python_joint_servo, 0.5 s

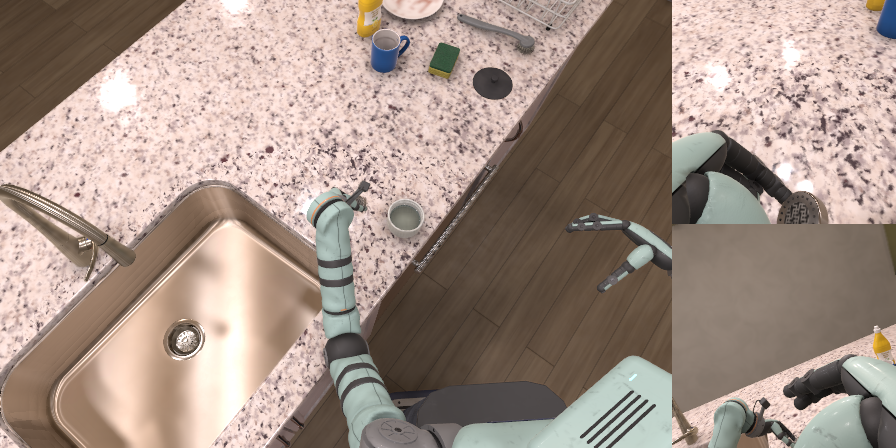R joints 54 73 -6 139 -97 57 -101, 305 -79 454, -20 90 -38, 97 25 8, 81, tips 13 -10 103, 18 89 104, 3 90 105. L joints 38 13 14 93 60 -120 100, 574 241 124, 12 -66 -74, -72 -57 39, 19, tips 12 -17 104, 12 -60 105, 5 -38 53. Torso joints 339. Camera 61 325 1190, 40 -3 -92, -6 -100 0
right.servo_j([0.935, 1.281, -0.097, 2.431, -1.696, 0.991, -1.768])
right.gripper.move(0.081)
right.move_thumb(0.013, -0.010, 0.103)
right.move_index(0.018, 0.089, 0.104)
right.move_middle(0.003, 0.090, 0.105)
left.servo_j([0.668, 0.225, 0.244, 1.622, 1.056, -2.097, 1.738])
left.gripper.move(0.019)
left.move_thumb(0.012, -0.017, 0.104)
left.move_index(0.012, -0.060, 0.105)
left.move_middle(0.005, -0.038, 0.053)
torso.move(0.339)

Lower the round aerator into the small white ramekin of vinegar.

right.servo_j([0.930, 1.281, -0.097, 2.433, -1.698, 0.988, -1.767])
left.servo_j([0.753, 0.217, -0.122, 1.557, 0.855, -2.183, 1.902])
left.gripper.move(0.003)
left.move_thumb(0.014, -0.037, 0.099)
left.move_index(0.015, -0.040, 0.099)
left.move_middle(0.005, -0.037, 0.054)
torso.move(0.340)
